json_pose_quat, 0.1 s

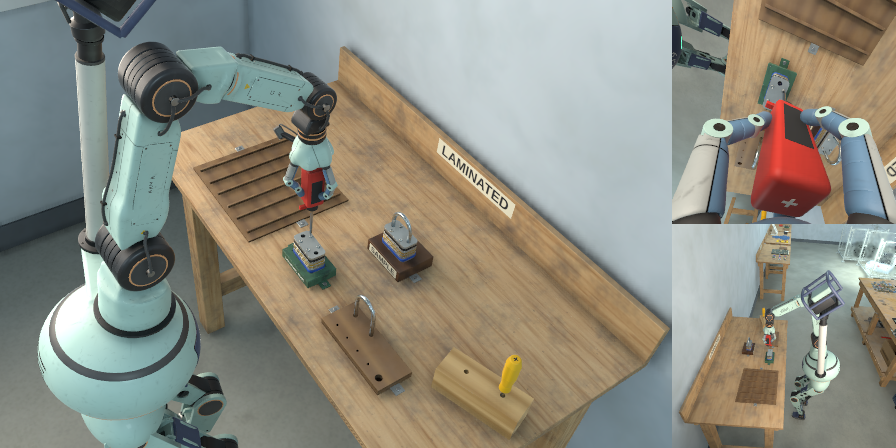R 367 112 229, 2 1 -100, 100 7 2, 39, tips 0 -23 146, 26 15 145, -25 15 146. Base. Camera -16 -995 1317, 26 65 -71, 94 -33 5
{"arm": {"position": [0.367, 0.112, 0.229], "rotation": [0.004, 0.683, 0.731, 0.011], "gripper": 0.039, "thumb": [0.000, -0.023, 0.146], "index": [0.026, 0.015, 0.145], "middle": [-0.025, 0.015, 0.146]}, "base": [0.000, 0.000, 0.000]}

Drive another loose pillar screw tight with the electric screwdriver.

{"arm": {"position": [0.367, 0.112, 0.224], "rotation": [0.005, 0.683, 0.731, 0.007], "gripper": 0.024, "thumb": [0.001, -0.005, 0.138], "index": [-0.017, 0.002, 0.118], "middle": [0.015, -0.001, 0.120]}}
